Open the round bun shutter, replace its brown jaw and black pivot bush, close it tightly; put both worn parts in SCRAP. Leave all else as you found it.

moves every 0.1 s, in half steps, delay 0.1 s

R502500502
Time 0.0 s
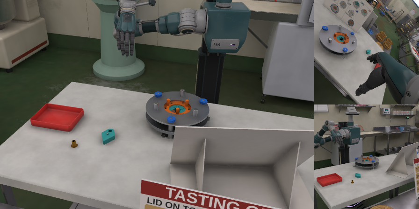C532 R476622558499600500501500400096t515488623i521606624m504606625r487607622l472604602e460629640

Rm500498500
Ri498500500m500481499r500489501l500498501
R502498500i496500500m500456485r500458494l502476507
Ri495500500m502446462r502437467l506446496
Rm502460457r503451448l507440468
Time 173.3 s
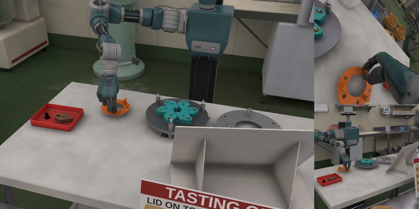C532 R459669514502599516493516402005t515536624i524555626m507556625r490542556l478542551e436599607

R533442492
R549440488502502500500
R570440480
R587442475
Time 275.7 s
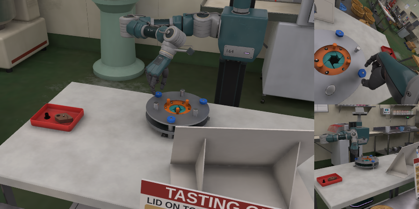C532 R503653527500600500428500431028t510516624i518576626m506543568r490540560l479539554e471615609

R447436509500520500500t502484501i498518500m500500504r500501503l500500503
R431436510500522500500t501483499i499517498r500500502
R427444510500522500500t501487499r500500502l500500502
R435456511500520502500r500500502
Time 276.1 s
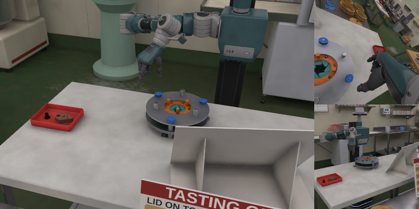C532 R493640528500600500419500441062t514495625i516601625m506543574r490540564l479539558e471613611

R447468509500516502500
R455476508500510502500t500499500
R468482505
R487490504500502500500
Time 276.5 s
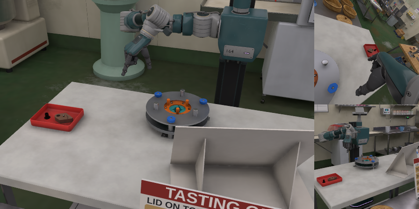C532 R481633530500600500413500450071t515488623i515605624m506543574r490540566l478539560e472611614

hold
hold
hold
hold
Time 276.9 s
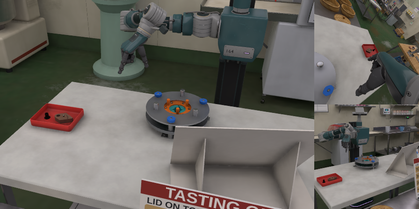C532 R479632530500600501413501451071t515488623i515605624m506543574r490540566l478539560e472611615

hold
hold
hold
hold
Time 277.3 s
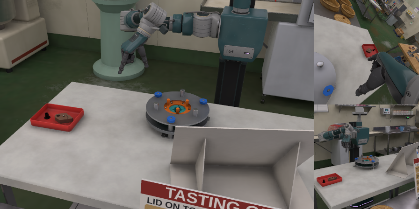C532 R479632530500600501413501451071t515488623i515605624m506543574r490540566l478539560e472611615

hold
hold
hold
hold
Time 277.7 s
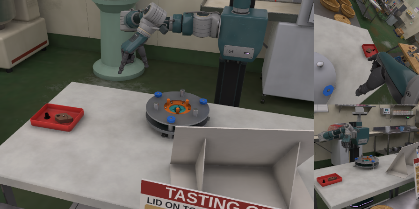C532 R479632530500600501413501451071t515488623i515605624m506543574r490540566l478539560e472611615

done
